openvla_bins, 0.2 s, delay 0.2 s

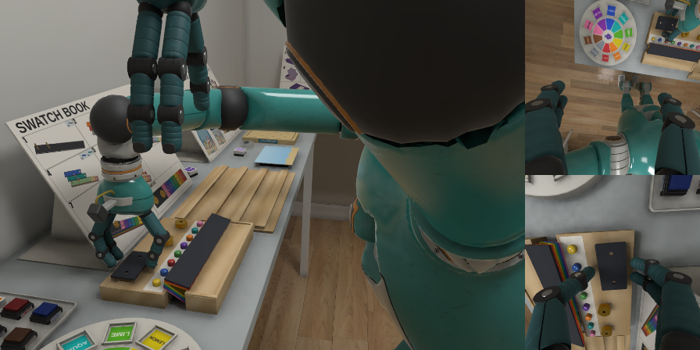R -216 138 694, -1 93 36, -98 -8 19, 49, tips 0 -34 145, 12 33 146, -12 33 146. L -74 -58 386, 0 93 36, 10 -36 93, 126, tips 0 75 145, 12 -74 147, -12 -74 147. Base. Camera 431, 0 -93 -36

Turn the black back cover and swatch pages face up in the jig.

128 120 125 128 128 128 99 128 128 128 128 128 128 128 129 129 128 128 128 128 128 128 255 128 128 128 128 128 128 128 128 128 128 128 128
